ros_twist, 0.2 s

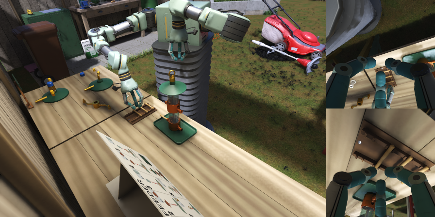R 533 -47 67, 12 33 -94, -94 34 0, 17, tips 0 -16 147, 14 9 147, -14 9 146. L 299 100 260, 0 -1 -100, 17 98 -1, 19, tips 0 17 147, 16 -9 147, -15 -9 146. Base. Camera 1158 498 663, -68 -41 -61, -47 88 -7

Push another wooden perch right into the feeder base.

right_twist: {linear: {x: -0.005, y: -0.012, z: -0.117}, angular: {x: 0.00, y: 0.00, z: 0.00}}
right_gripper: {position: 0.017}
right_thumb: {thumb_x: 0.000, thumb_y: 0.000, thumb_z: 0.000}
right_index: {index_x: 0.000, index_y: 0.000, index_z: 0.000}
right_middle: {middle_x: 0.000, middle_y: 0.000, middle_z: 0.000}
left_twist: {linear: {x: 0.000, y: 0.000, z: 0.000}, angular: {x: 0.00, y: 0.00, z: 0.00}}
left_gripper: {position: 0.019}
left_thumb: {thumb_x: 0.000, thumb_y: 0.000, thumb_z: 0.000}
left_index: {index_x: 0.000, index_y: 0.000, index_z: 0.000}
left_middle: {middle_x: 0.000, middle_y: 0.000, middle_z: 0.000}
cmd_vel: {linear: {x: 0.000, y: 0.000}, angular: {z: 0.00}}
